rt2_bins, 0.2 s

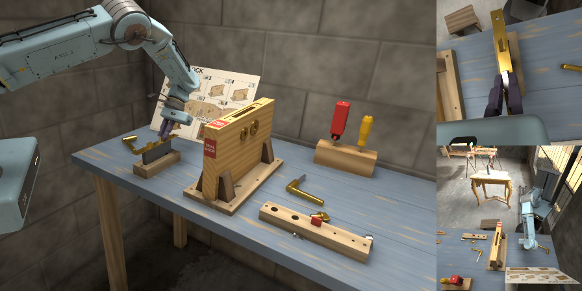R 537 197 107, -50 -36 -79, -58 81 0, 9. Base. Camera 353 -684 486, 36 83 -42, 92 -38 5

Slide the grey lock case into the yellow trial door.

0 128 128 148 128 128 128 255 128 128 128
